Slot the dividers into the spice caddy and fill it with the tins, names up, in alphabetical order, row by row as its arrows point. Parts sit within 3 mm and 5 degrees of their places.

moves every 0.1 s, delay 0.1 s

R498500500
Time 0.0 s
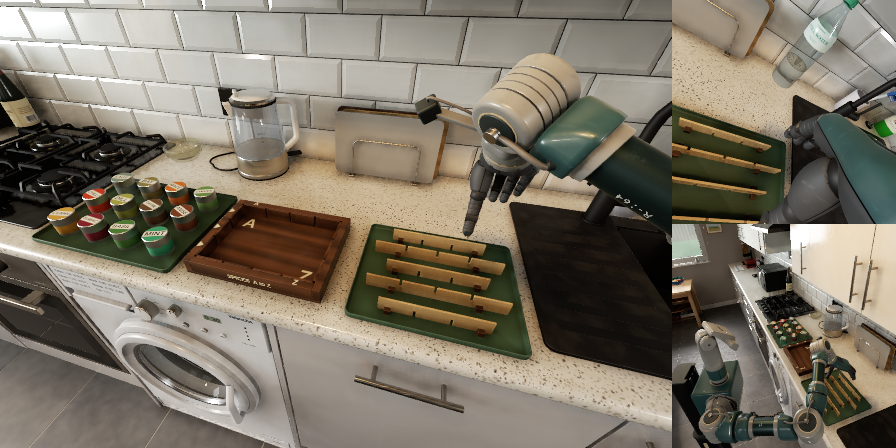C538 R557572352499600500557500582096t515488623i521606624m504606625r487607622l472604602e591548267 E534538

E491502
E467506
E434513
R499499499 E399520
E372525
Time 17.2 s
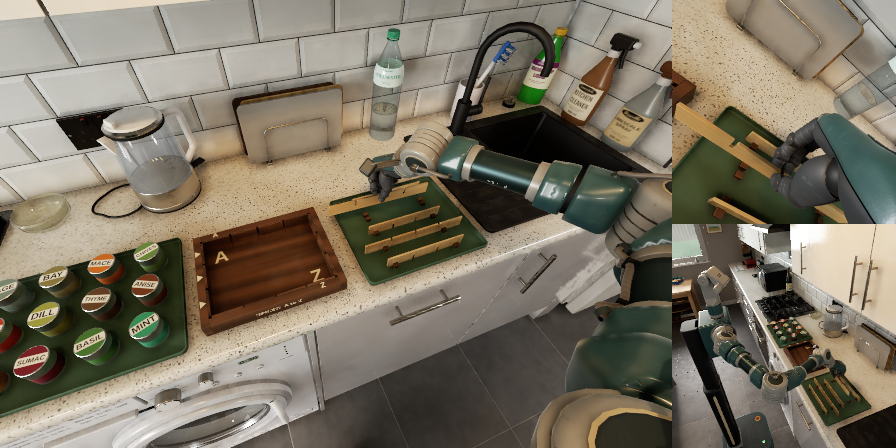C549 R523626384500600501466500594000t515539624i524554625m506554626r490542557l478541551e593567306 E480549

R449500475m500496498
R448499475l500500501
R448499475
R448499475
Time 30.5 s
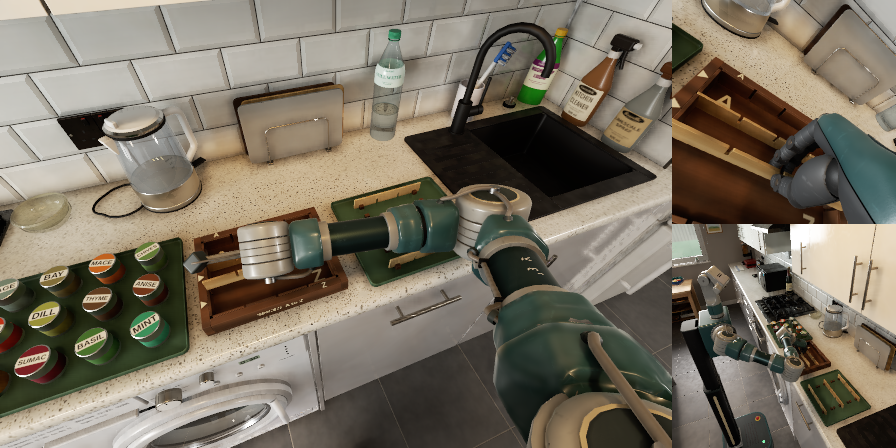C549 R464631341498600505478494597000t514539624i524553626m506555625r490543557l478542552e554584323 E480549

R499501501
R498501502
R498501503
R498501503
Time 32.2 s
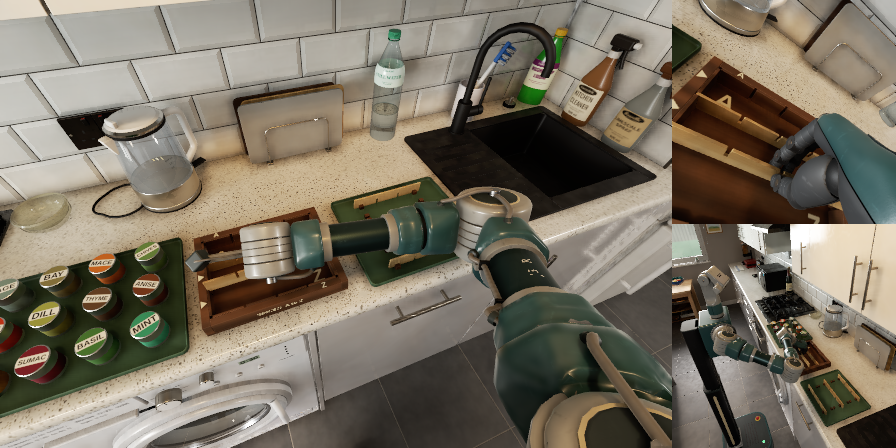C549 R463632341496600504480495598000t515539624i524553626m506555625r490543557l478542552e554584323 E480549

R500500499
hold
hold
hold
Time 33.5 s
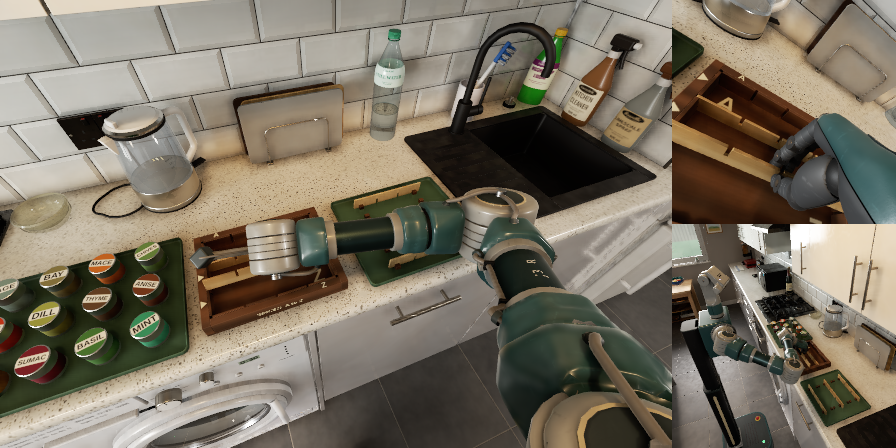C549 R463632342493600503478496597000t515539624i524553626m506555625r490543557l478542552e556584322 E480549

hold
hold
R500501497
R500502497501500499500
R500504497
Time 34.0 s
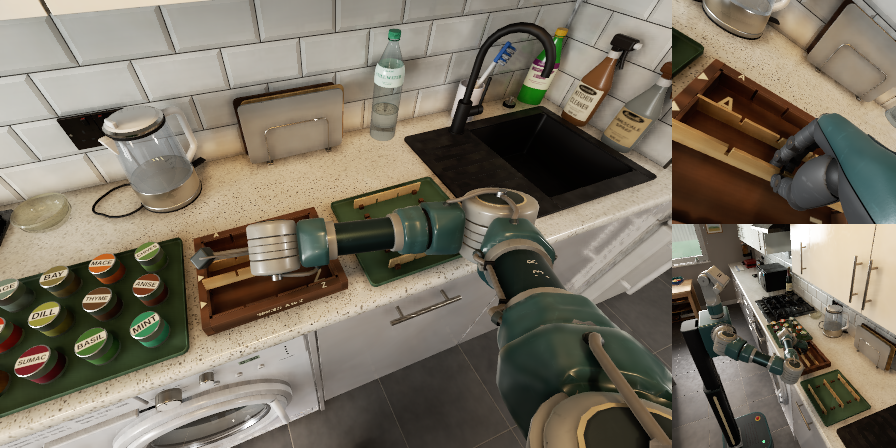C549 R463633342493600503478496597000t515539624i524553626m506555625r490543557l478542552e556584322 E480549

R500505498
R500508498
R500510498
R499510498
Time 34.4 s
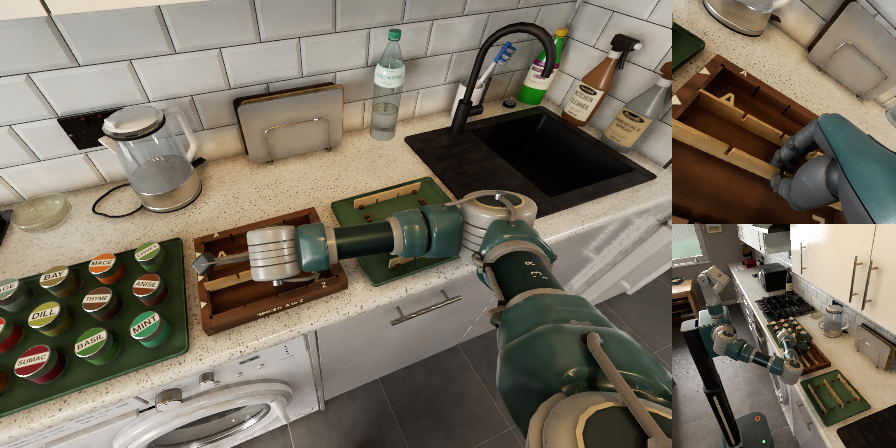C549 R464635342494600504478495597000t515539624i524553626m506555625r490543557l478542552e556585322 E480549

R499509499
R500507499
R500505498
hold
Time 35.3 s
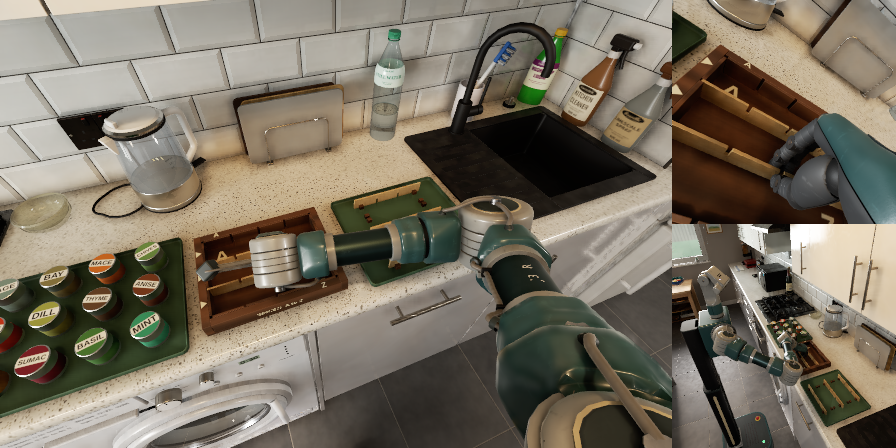C549 R463639342494600504478495597001t515538624i525553626m506555625r490543557l478542552e556587321 E480549

R499490499t500498500i500502500m500502500
R500483499t500498500i500503500m500502500
R505479500t500494500i500507500m500505500r500499501l500499501
R514480501t500493500i500512500m500507500r500498504l501498503
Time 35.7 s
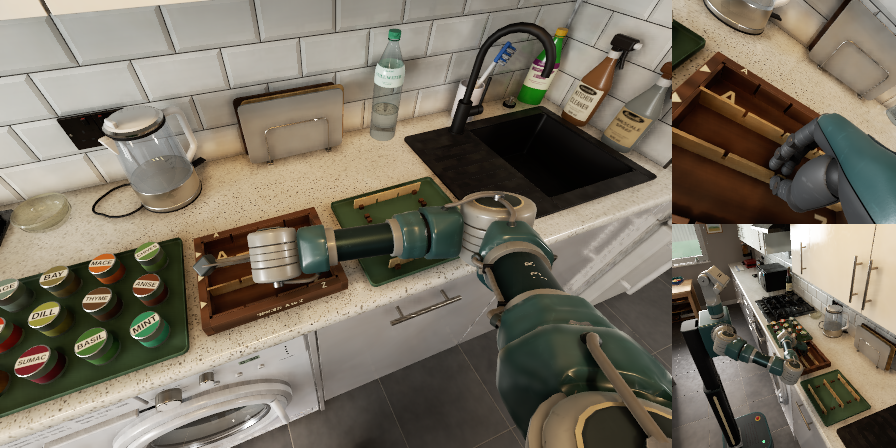C549 R464635341494600504478495597006t515536624i524556626m506558625r490543557l478541552e556586322 E480549

R529484504500499500500t500495500i500507499r500500504l500499502
R544490506499498499500r500499503l501498503
R554495508499498499500r500500502l501499505
R557498508499498498500r500500502
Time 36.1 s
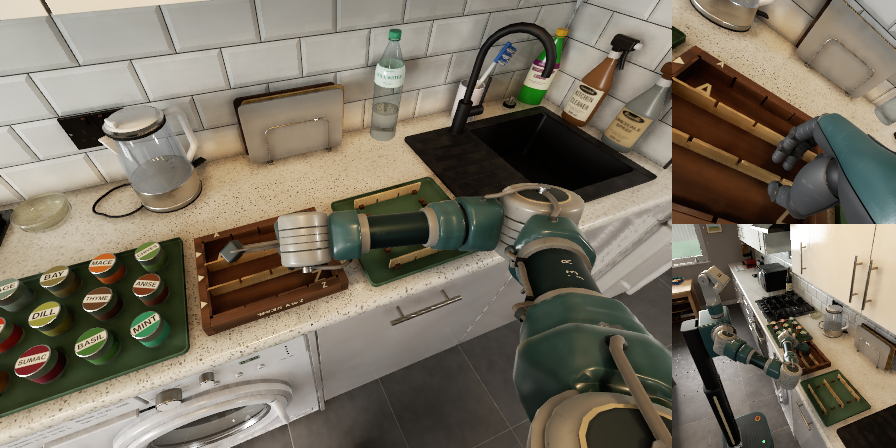C549 R477629344494600503476496597019t515530624i524564625m506564625r490541561l478539555e567580320 E480549

R557499508499498498500r500500502
R556499509499497498500r500500502
R557499509499497499500r500500502l500500501
R557500509499497499500
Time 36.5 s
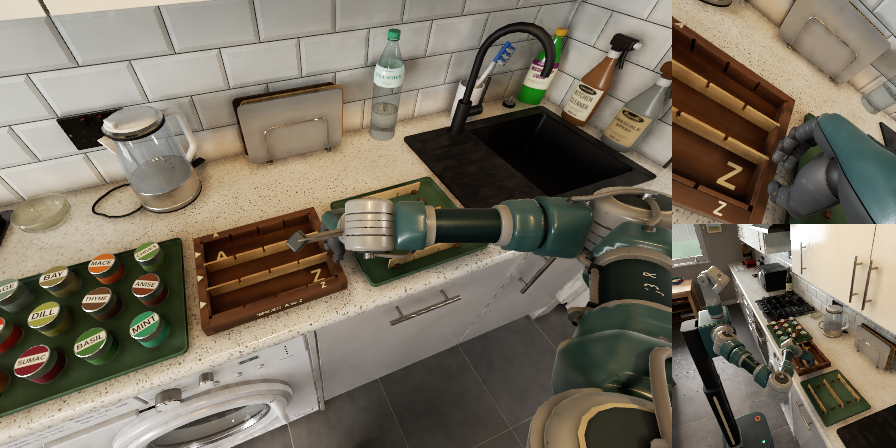C549 R500629348497600502473497596019t515530624i524564625m506564625r490541564l479539559e588573309 E480549

R557500508500498499500r500499501
R557500509500498499500r500499501
R558499509500498498500
R557499509499498498500
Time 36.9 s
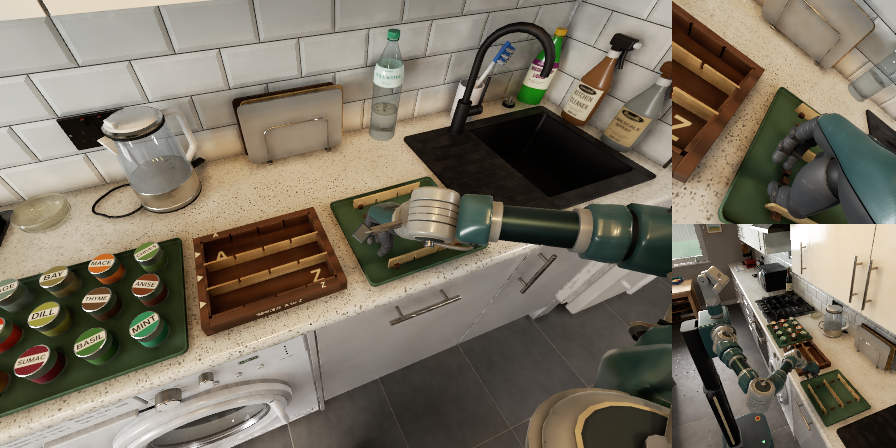C549 R524629352498600501469498595019t515530624i524564625m506564625r490540566l479539560e604564294 E480549

R553500508499498499500
R547501508500498499500
R535503505
R522503503
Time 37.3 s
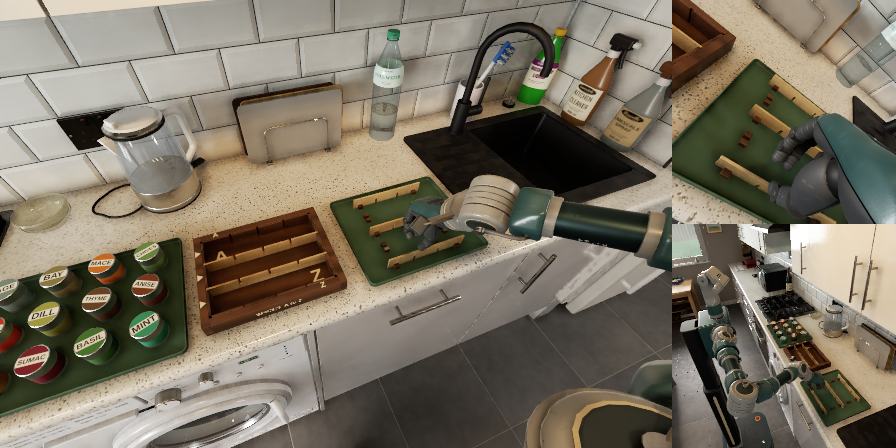C549 R545630355500600500466500594019t515530624i524564625m506564625r490540566l479539560e612557281 E480549

R510503500
hold
hold
R499499499
hold
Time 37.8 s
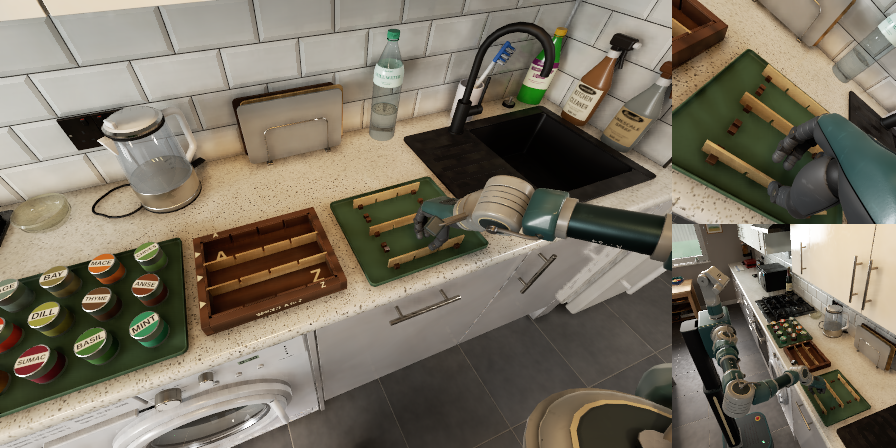C549 R549631356500600500466500594019t515530624i524564625m506564625r490540566l479539560e614555278 E480549

R500503498
R501511497
R501518496
R500521497
R499517498t500504500i500496500m500495500
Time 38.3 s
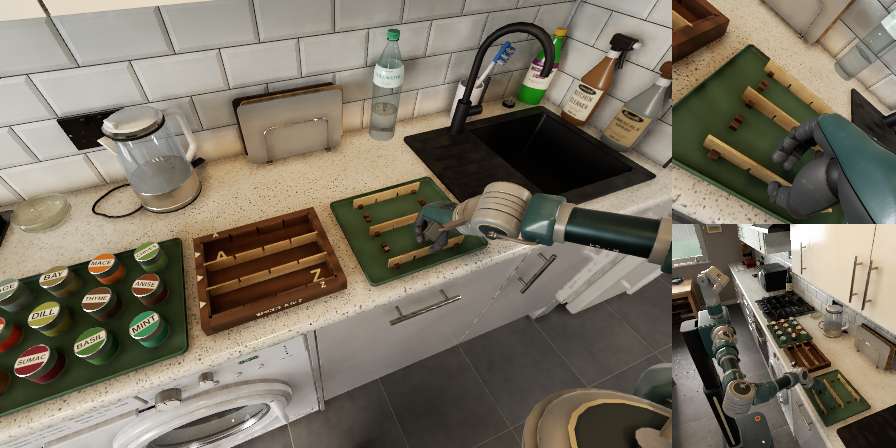C549 R549635355500600500466500594019t515530624i524564625m506564625r490540566l479539560e613556278 E480549

R499511499
R500504499i500495500m500495500
Rt500503500i500495500m500495500
Rt500503500i500495500m500495500
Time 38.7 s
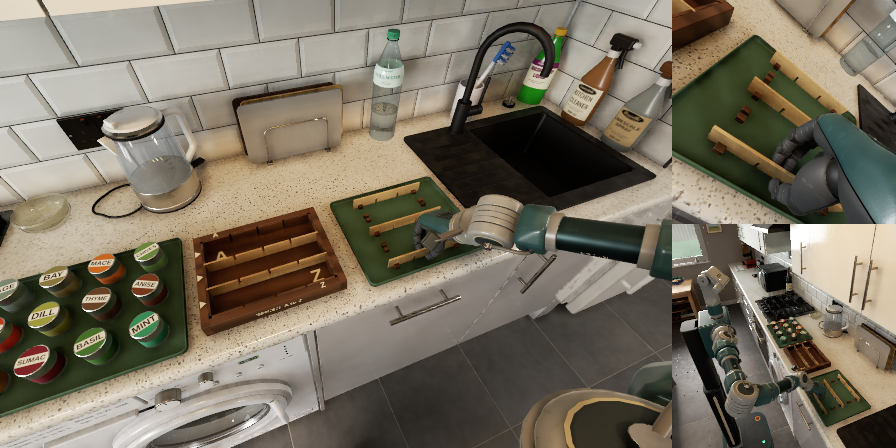C549 R549640355500600500466500594011t515533624i524560625m506559625r490540566l479539560e613557280 E480549

Rt500503500i500495500m500495500
Rt500503500i499495500m500500499
R499500498t500503500i499500499m500500499
Rt500503500i499501499
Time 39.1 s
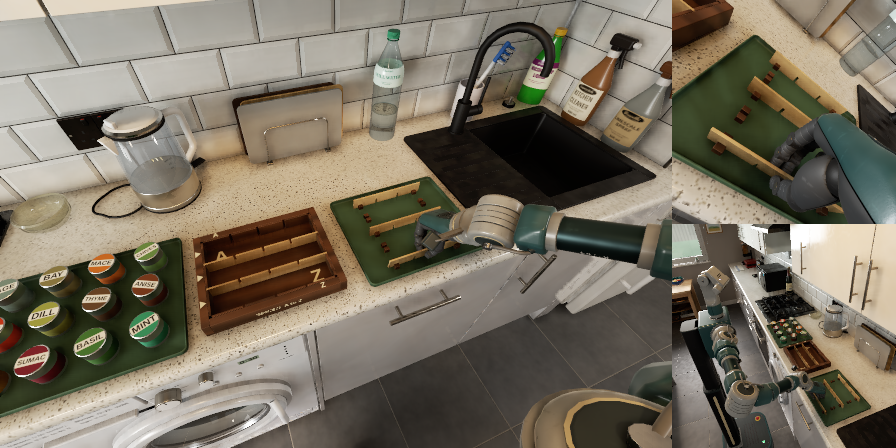C549 R550640355500600500466500594004t515537624i524555626m506556626r490540566l479539560e613557280 E480549

Rt500504500
Rt500504500
Rt500501499m500498499
Rt501506497i499496499m500496498r500500498l500501498
Rt501511496i499493498m499493497r500500497l501500497
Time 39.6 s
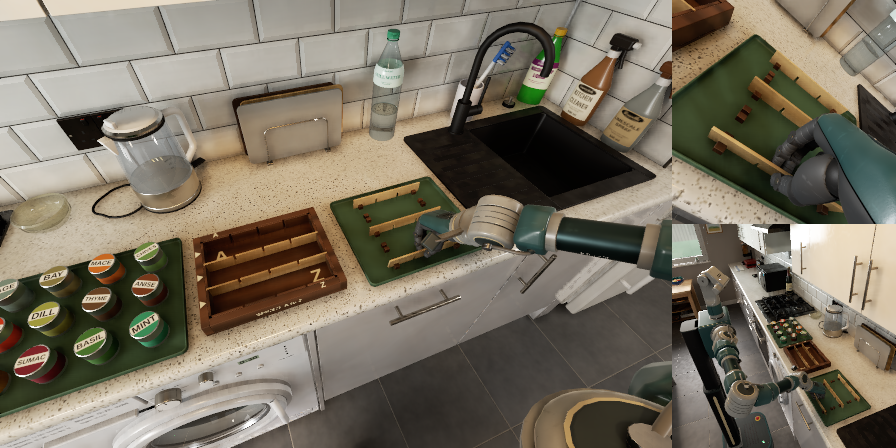C549 R549640355500600500466500594002t515540624i523557625m506557625r490540566l479539560e613557280 E480549

Rt501512496r500500497l501501497
Rr500500497l501501497
R500495498t501509497i499495498r500500497
R500488498t501507497i499496498m500495498r500500497l500500498
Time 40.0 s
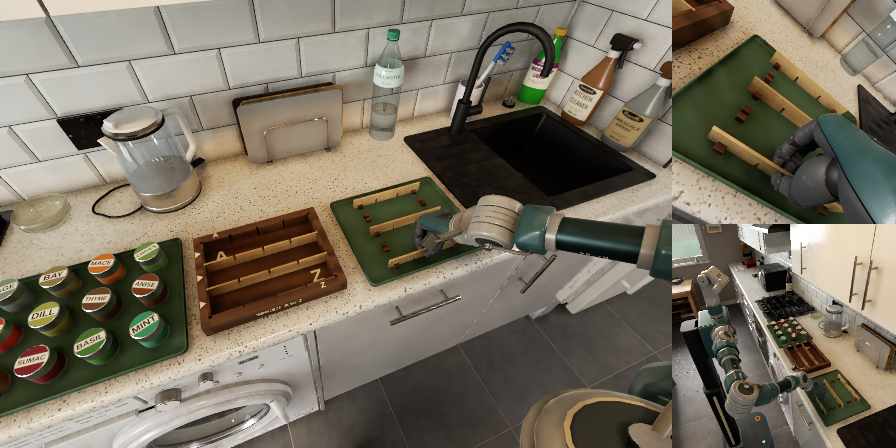C549 R549640355500600500466500594000t515541624i524556625m506556625r490540562l479540556e613557280 E480549

R498479499t501506498r500500497l500500498
R496473499i499497499m500496498l500500498
R487473498500503500500t501506498r500501498l500501498
R474477496500507500500m500497499r500501498l500501498
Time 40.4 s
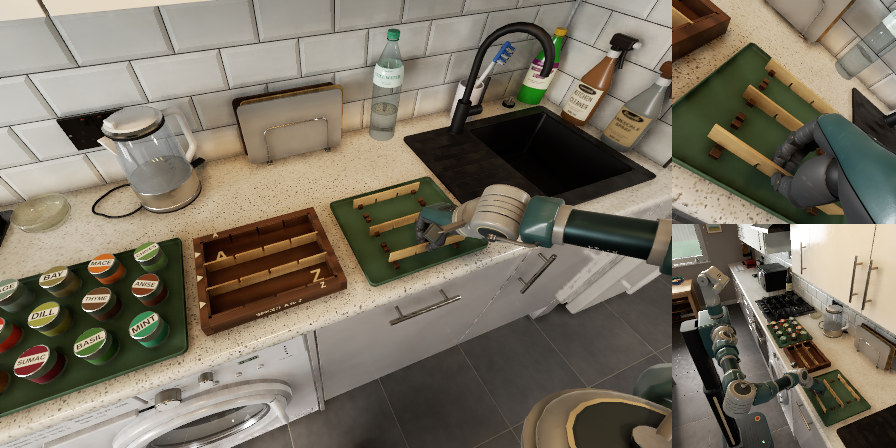C549 R549633355500600500466500594000t515540624i523556625m506555625r490540559l479540553e613555278 E480549

R463485495499512500500t500505498i500497499m500498499
R458492495499516499500r499501499l500501499
R457497495500519499500r499502500e479516537
R457498495500520499500
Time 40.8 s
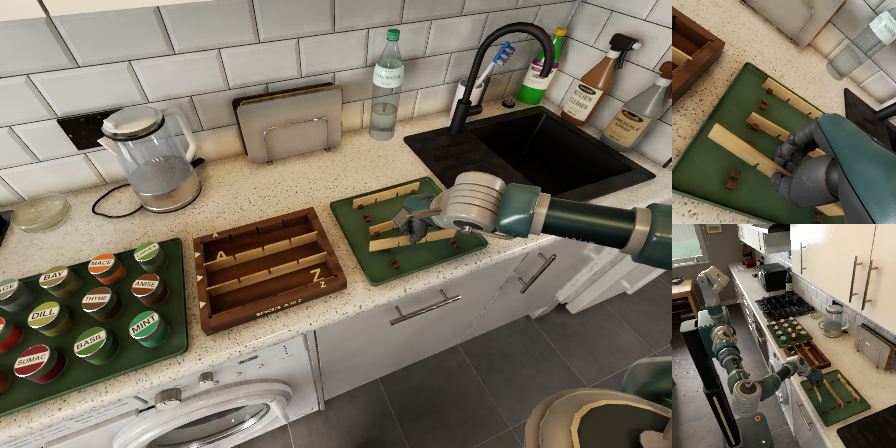C549 R537626354500600499481501598001t515540623i523556625m506556625r490541557l478541551e610559286 E480549

R458498495500520500500l500500501
R458500494500520500500
R458500494501520499500
R458499495500520499500
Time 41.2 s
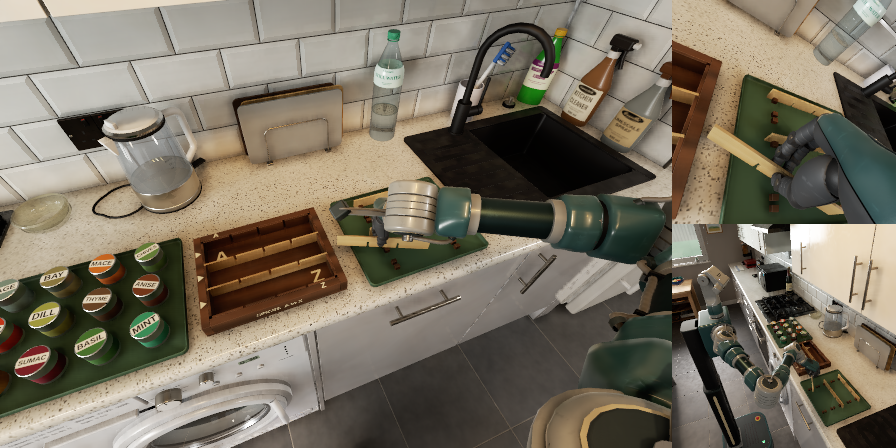C549 R520626352500600500509501600001t515540623i524556625m506556625r490543557l478542552e597567302 E480549

R458499495500520499500
R458500495500519499500e448514531
R458500494500519499500e445506529
R458500495500520500500e443496527
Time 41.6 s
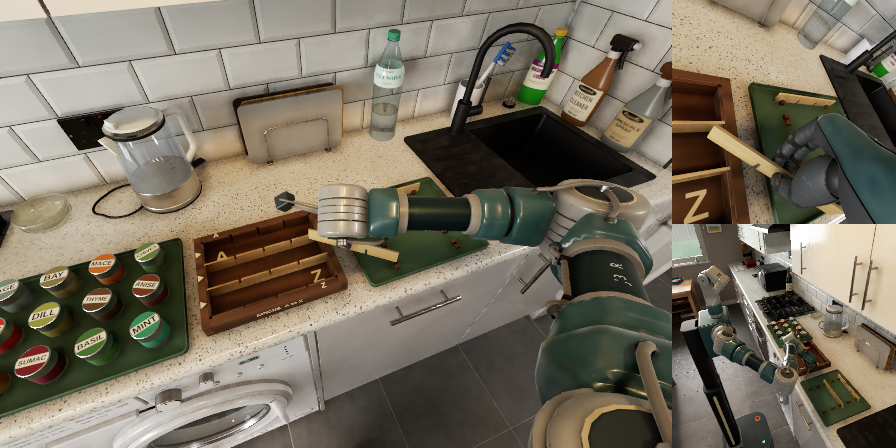C549 R503626350500600500536500593001t515540623i524556625m506556625r490543557l478542552e577575316 E480549

R458499495500520500500e442489524
R458499495500520499500e442486520
R459499495500520499500e442486515
R459499495501520500500e443487510
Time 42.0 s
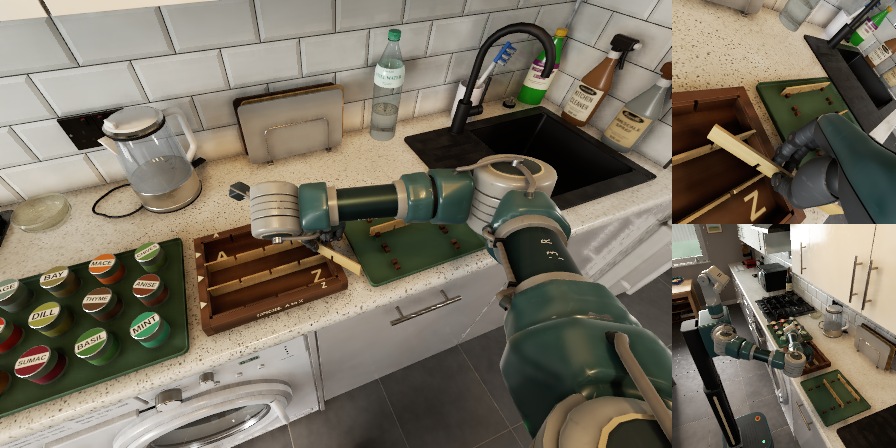C549 R486626349500600499560501580001t515540623i524556625m506556625r490543557l478542552e554572326 E480549

R459499495501520500500e444485506
R458499495500520500500e444484502
R458499496500520500500t500504499e444484498
R458500496500520500500e445487493
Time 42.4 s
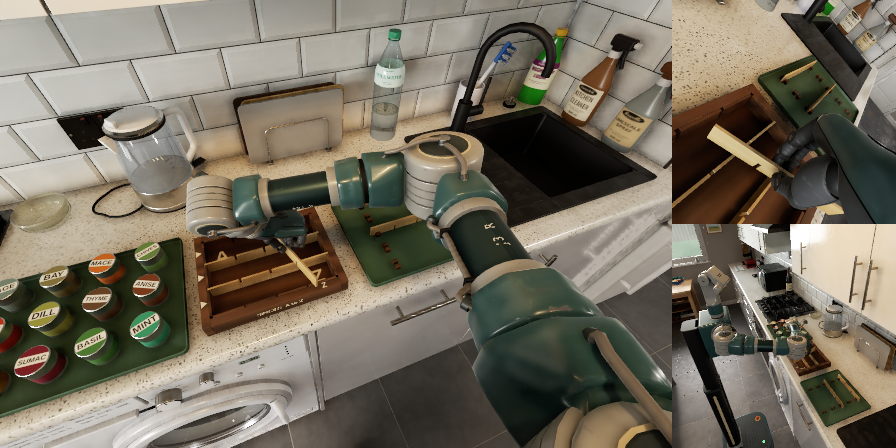C549 R470626347500600500580500560001t515540623i524556625m506556625r490543557l478542552e531566329 E480549

R458500495501519500500e445487489
R458500495501516501500e448493486
R463502495501511501500
R474504496500506500500
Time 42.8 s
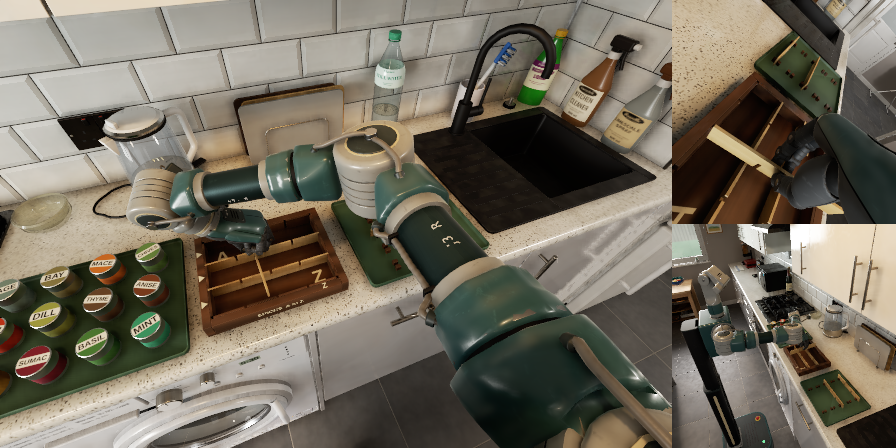C549 R453627345500600500593500538001t515540624i524556625m506556625r490543557l478542552e509561326 E480549

R486505497500502500500
R495503499
R499500499
R500499499
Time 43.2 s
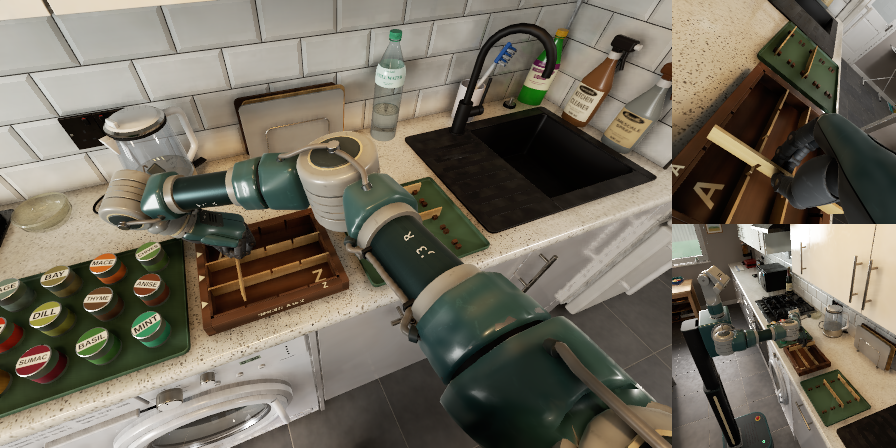C549 R446628345500600499594500533001t515540624i524556625m506556625r490543557l478542552e501563322 E480549

hold
R499501498
R497505496501499498500
R496509494501498497500
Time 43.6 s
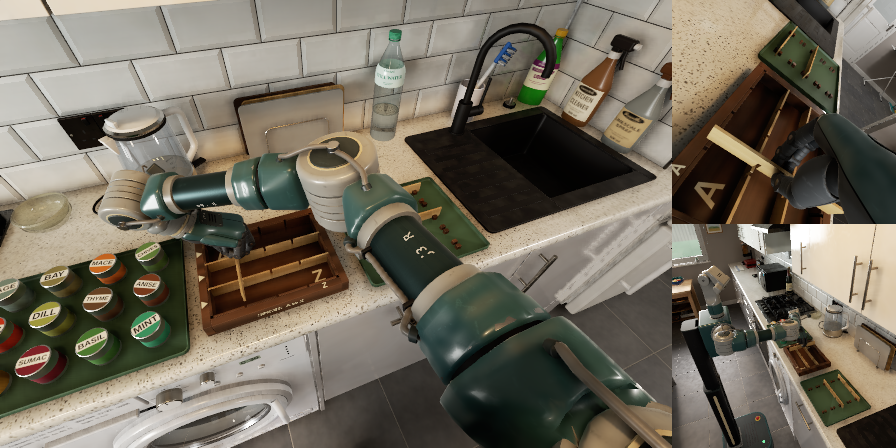C549 R445628344500600500594500533001t515540624i524556625m506556625r490543557l478542552e501563322 E480549

R496509494
R498506497500499499500
R499504498
R500503499
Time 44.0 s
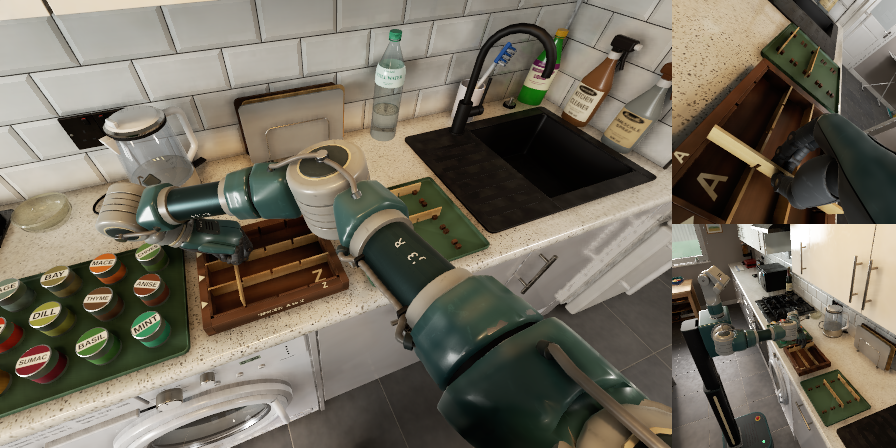C549 R444632343503600500594497535001t515540624i524556625m506556625r490543557l478542552e498565321 E480549

R502502499
R504500500
R505500500
R504500500
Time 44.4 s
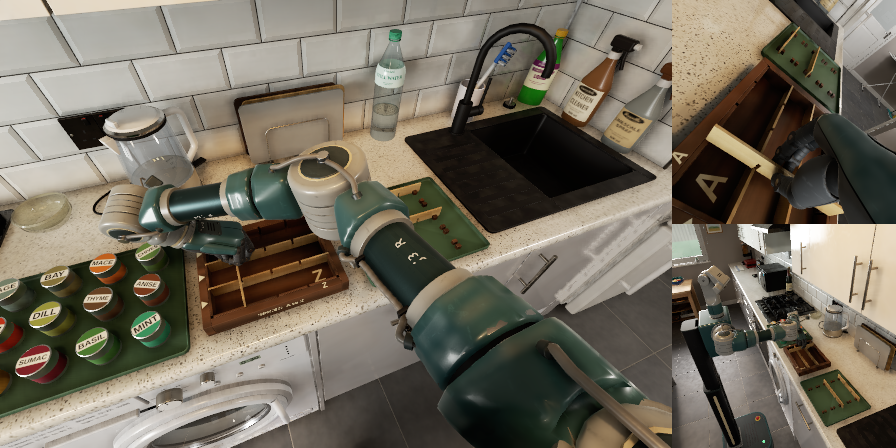C549 R445632344503600500594497535001t515540624i524556625m506556625r490543557l478542552e498565321 E480549

R500501499
R497501498
hold
hold
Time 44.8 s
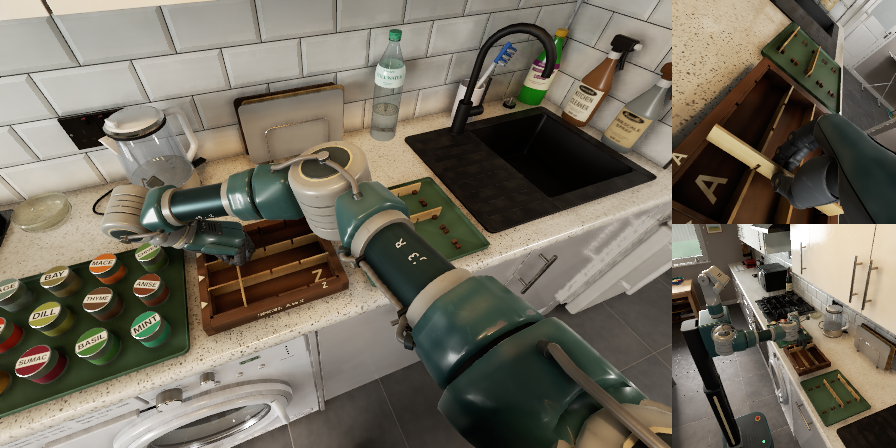C549 R445633343503600500594497535001t515540624i524556625m506556625r490543557l478542552e498565321 E480549

hold
hold
hold
R499501498
R499502498
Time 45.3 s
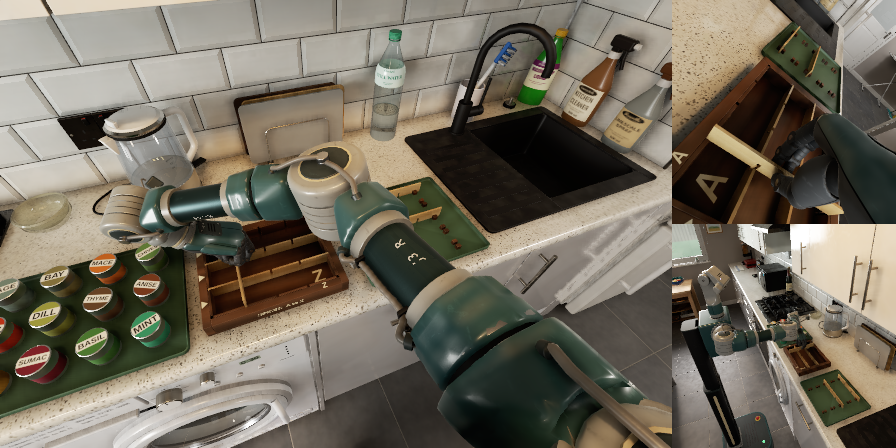C549 R445633343503600500594497535001t515540624i524556625m506556625r490543557l478542552e498565321 E480549

R499504498
R500506499
R500508499
R500509499
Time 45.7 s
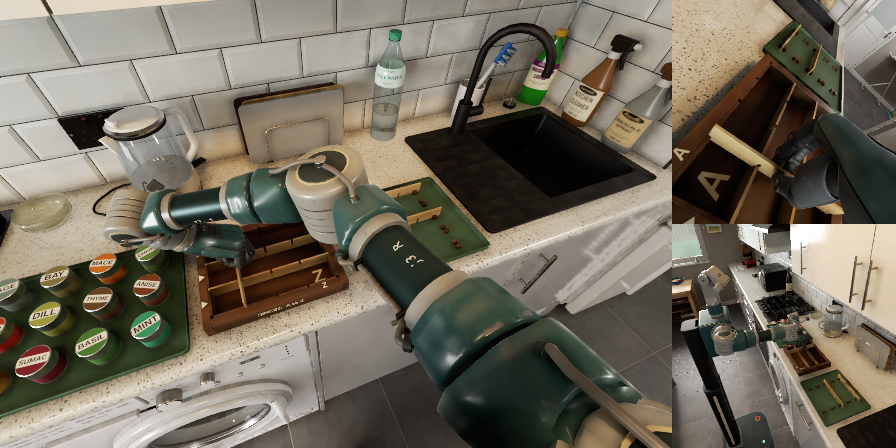C549 R445635343503600500594497535001t515540624i524556625m506556625r490543557l478542552e498566320 E480549

R500509499
R500509498e498512497
R500507498e499513497
R500505499e499509498
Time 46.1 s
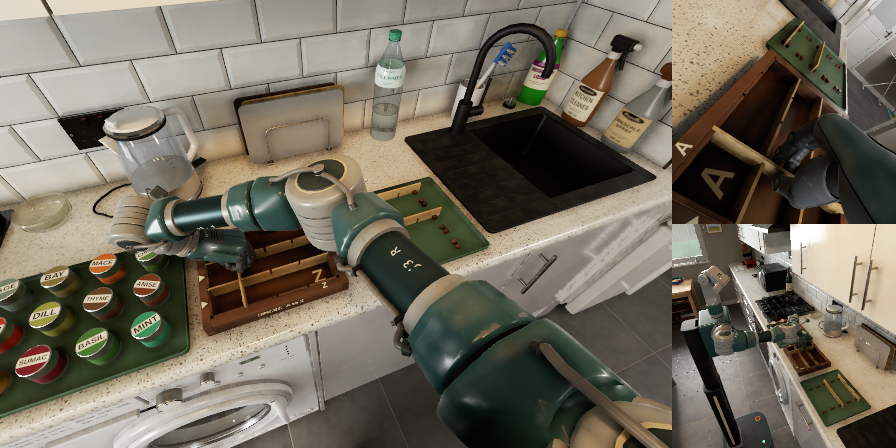C549 R445639343503600500594497535001t515540624i524556625m506556625r490543557l478542552e497569319 E480549

Re499504499
hold
hold
hold
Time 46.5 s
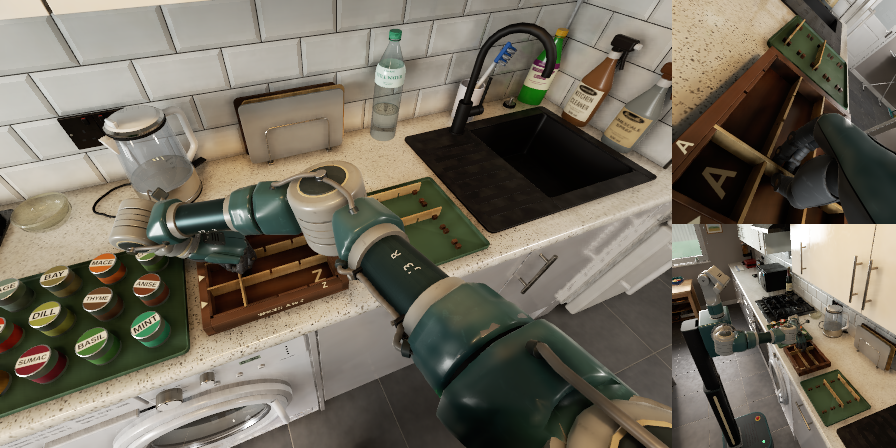C549 R445640343503600500594497535001t515540624i524556625m506556625r490543557l478542552e497571319 E480549

R500499498t501503499m500498499
R500498498t500501500i500499500m500499500
Rt500499500i500501500m500501500
R500496499t500499500i500501500m500501500
R500490499t500498500i500502500m500502500
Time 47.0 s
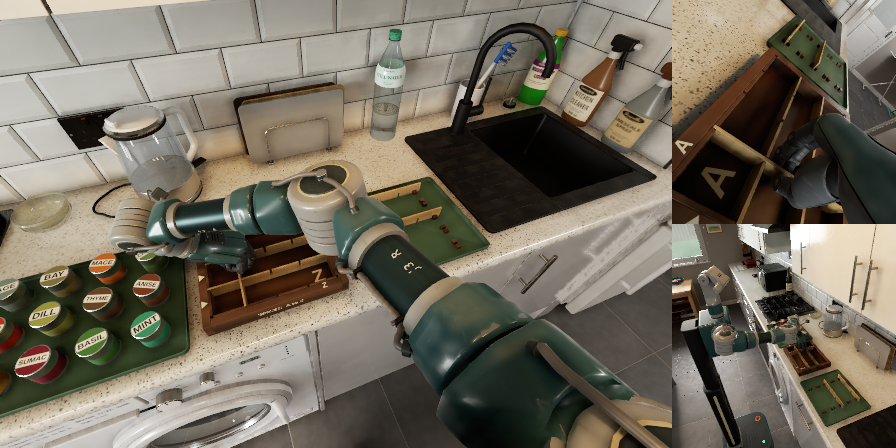C549 R445639343503600500594497535002t515539624i524556625m506556625r490543557l478542552e497571319 E480549

R501483499t500497500i500503500m500503500
R506480501500499500500t500494500i500505500m500505500r500499501l500499501
R514480504500497500500t500494500m500505500r500498504l501498503e515485510
R526485509499492500500i500503500r500500504l500500503e527477515
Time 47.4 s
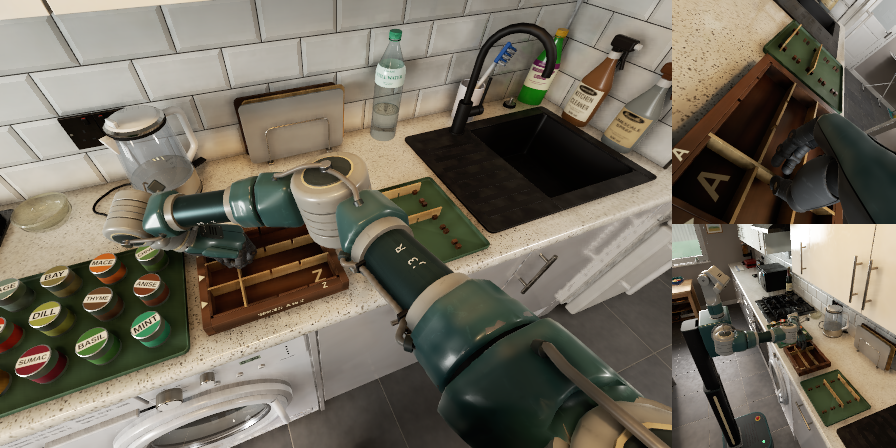C549 R446634343503600500594497535009t515535624i524560625m506560625r490543557l478542552e499568321 E480549

R537490512499486500500r500500504l501499504e536468518
R543496513499482500500t500499500r500500503l501499504
R543498513499480500500i500501500
R542500513499480500500r500500502l501499502
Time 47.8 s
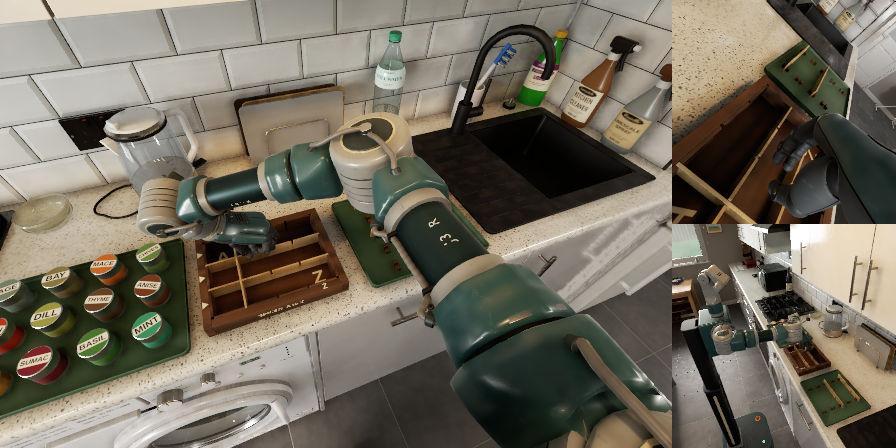C549 R460630349502600500584498554017t515531624i524563625m506563625r490542563l479539558e519557329 E480549

R541499513499480500500
R540499512499479500500r500499501l500500501
R539500512500479500500r500499501
R539500513500479500500e555494497
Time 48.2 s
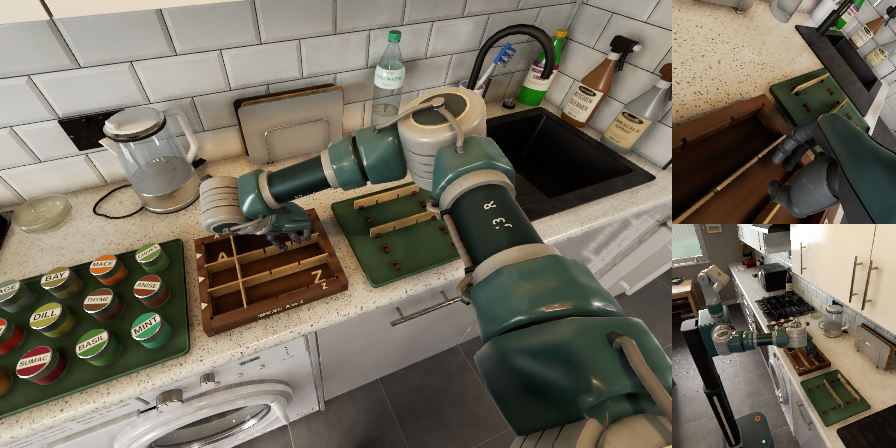C549 R475630354502600500568499573017t515531624i524563625m506563625r490541565l479539559e534553330 E480549

R540500513500480500500r500499501e557496493
R540499513499480501500
R540499512499479501500
R539498512500479501500
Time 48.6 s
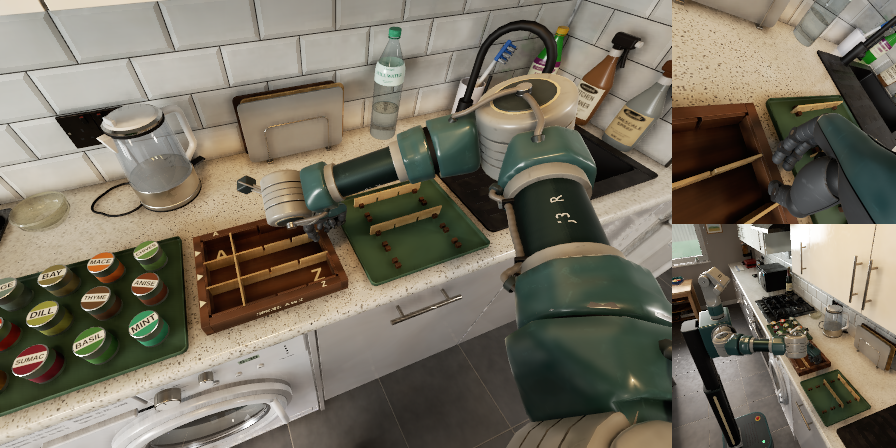C549 R491628360501600500544499590017t515531624i524563625m506563625r490540566l478539559e556548328 E480549

R539500512500479500500
R539500513500480500500
R540500513500480501500e548498473
R540499513500479501500
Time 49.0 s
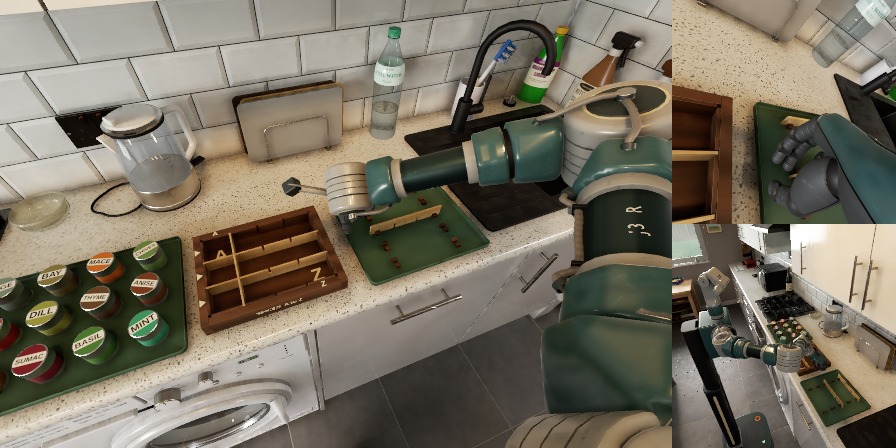C549 R509628367501600500513500599017t515531624i524563625m506563625r490540566l478539559e581547317 E480549

R539499513500479501500
R539500514500479501500e536508470
R539499514500480501500e533510470
R540499514501482501500e527508473
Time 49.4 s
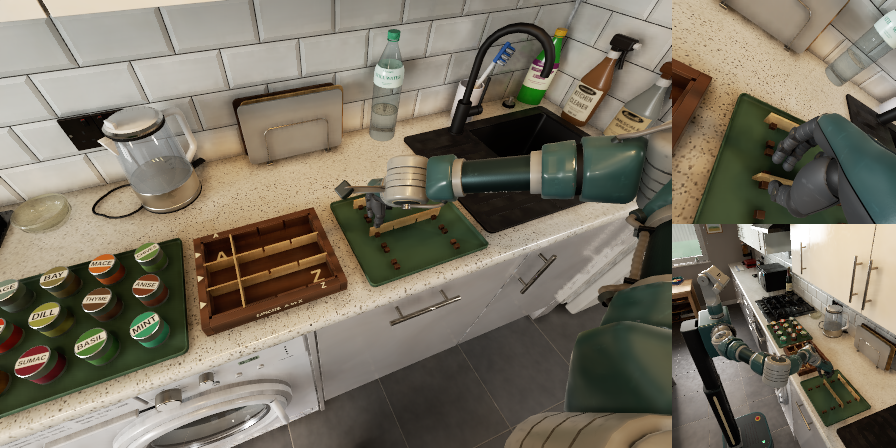C549 R523629372500600500488500599017t515531624i524563625m506563625r490540566l478539559e593549308 E480549

R539501513501484500500e519503479
R531502511501490500500e511501487
R521503507500495500500
R510502503
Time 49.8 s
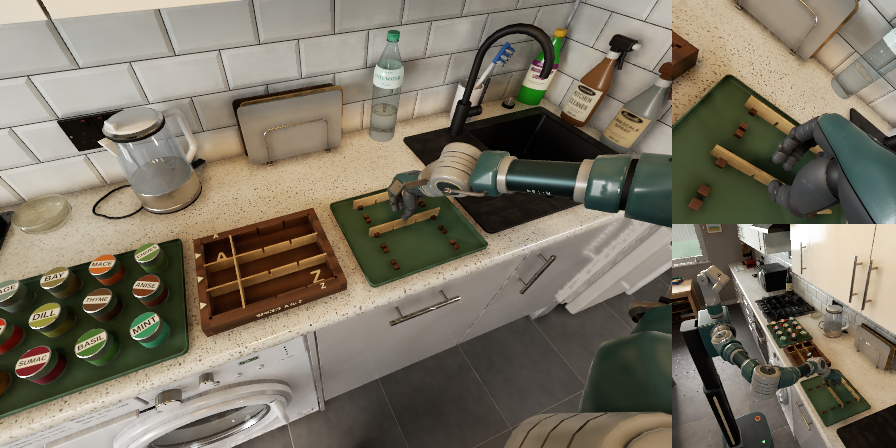C549 R538631377500600500467500594017t515531624i524563625m506563625r490540566l478539559e601551299 E480549

hold
hold
hold
hold
R498507498
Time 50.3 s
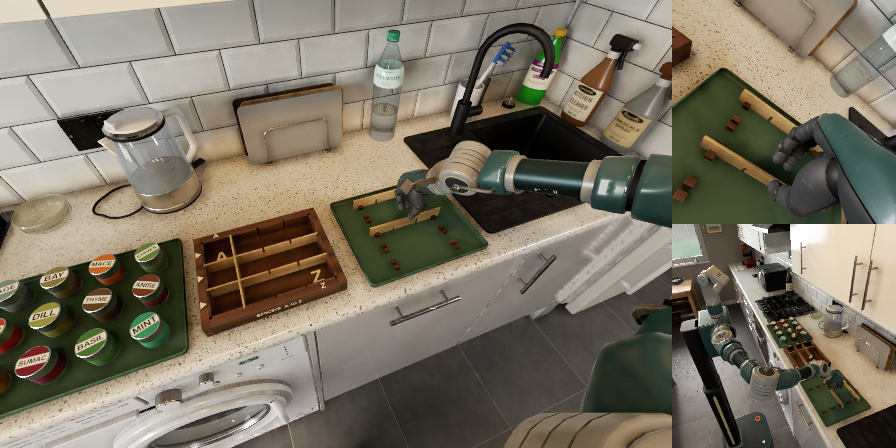C549 R541631378500600499466500594017t515531624i524563625m506563625r490540566l478539559e602552298 E480549

R496514497
R496520497e497509505
R498519498t500501500i500498500m500498500
R500514498t500504500i500496500m500495500
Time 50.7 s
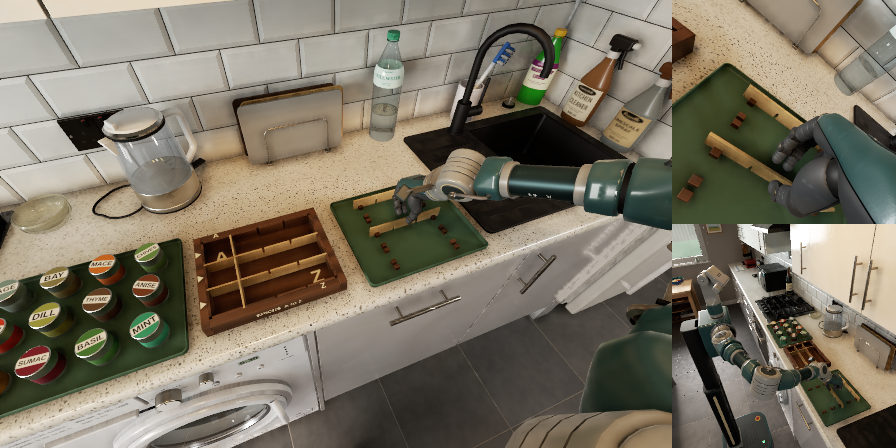C549 R540636378500600499466500594017t515531624i524563625m506563625r490540566l478539559e600553300 E480549

R500506499501500500500
R499502498t500503500i500496500m500495500
Rt500503500i500496500m500495500
Rt500503500i500496500m500498500
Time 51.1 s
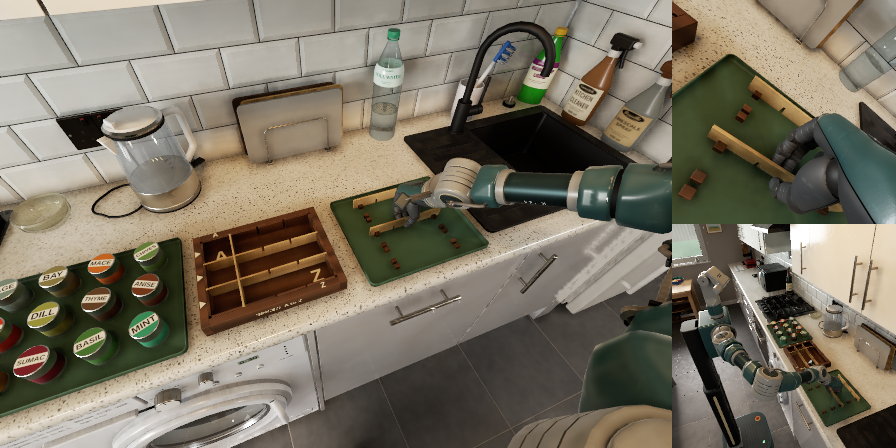C549 R540640378500600500466500594009t515535624i524559625m506558625r490540566l478539559e600554300 E480549

Rt500503500i500496500m500501499
Rt500503500i500499500m500501499
Rt500503500i500501500m500501500
Rt500504501
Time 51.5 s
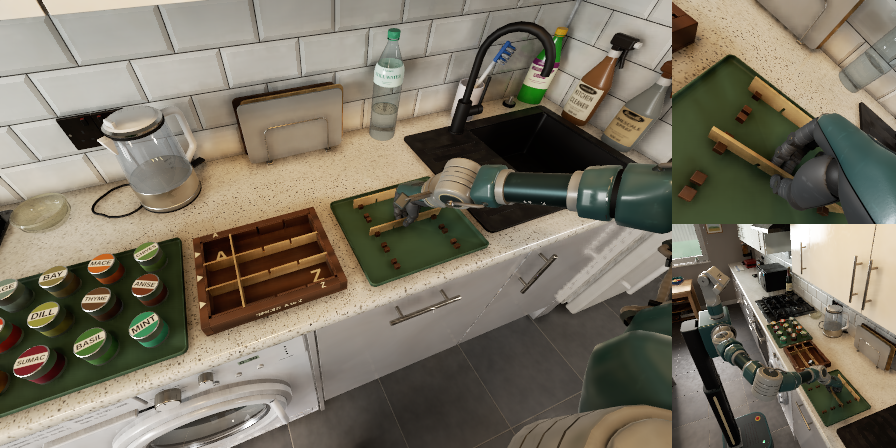C549 R540639378500600500466500594004t515538624i524556626m506557625r490540566l478539559e600554300 E480549

Rt500504500
Rt500501499i499498499m500499499
Rt501506497i499494498m500496498r500500498l501500499
Rt501511495i499492497m500494497r500500497l501500497
